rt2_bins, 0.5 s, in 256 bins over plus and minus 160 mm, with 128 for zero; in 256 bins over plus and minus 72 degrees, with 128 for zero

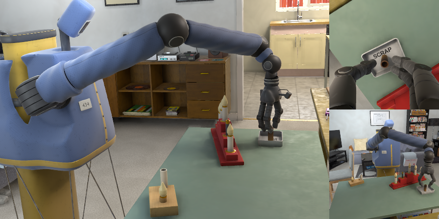R 869 254 72, 1 1 -100, -37 -93 -1, 39, tips 0 -32 177, 15 30 178, -15 30 178. Camera 1118 -1445 615, -38 89 -26, 92 38 -6

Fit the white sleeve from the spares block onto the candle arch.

0 109 86 196 139 109 127 189 128 128 128 128 128 128 128 128 128
